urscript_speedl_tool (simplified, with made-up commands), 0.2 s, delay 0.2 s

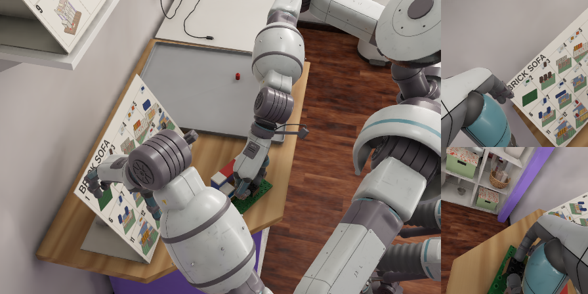R 88 1134 850, 2 100 0, -64 1 -77, 13, tips 25 33 134, 26 79 136, 9 55 79. L -189 881 630, 0 100 0, 87 0 -49, 119, tips 21 14 152, 30 -130 154, 6 -130 154. Base. Camera 1183, 0 75 66, 100 -1 0

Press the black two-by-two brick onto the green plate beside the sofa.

right: speedl(in_tool([0.000, 0.001, 0.030, 0.00, -0.01, 0.08]), a=5)
right: rq_move(255)
right: set_thumb([0.000, 0.000, 0.000])
right: set_index([0.000, 0.000, 0.000])
right: set_middle([0.000, 0.000, 0.000])
left: speedl(in_tool([0.000, 0.000, 0.000, 0.00, 0.00, 0.00]), a=5)
left: rq_move(0)
left: set_thumb([0.000, 0.000, 0.000])
left: set_index([0.000, 0.000, 0.000])
left: set_middle([0.000, 0.000, 0.000])
set_base([0.000, 0.000, 0.00])
